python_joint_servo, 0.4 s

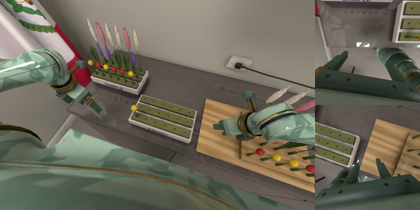R joints 90 52 -113 137 70 -77 88, 358 -164 187, 30 17 -94, 49 -87 1, 49. L joints -35 76 24 139 100 -101 59, 276 373 203, 7 -2 -100, -24 -97 0, 110. Torso joints 386. Base. Camera 113 21 641, 48 16 -86, 31 -95 0
right.servo_j([1.569, 0.912, -1.976, 2.395, 1.215, -1.342, 1.528])
right.gripper.move(0.049)
left.servo_j([-0.615, 1.329, 0.418, 2.421, 1.738, -1.757, 1.029])
left.gripper.move(0.110)
torso.move(0.386)
base.move(0.000, 0.000, 0.000)

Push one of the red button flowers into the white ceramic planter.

right.servo_j([1.561, 1.225, -2.016, 2.382, 1.147, -1.260, 1.494])
left.servo_j([-0.614, 1.331, 0.415, 2.421, 1.735, -1.755, 1.030])
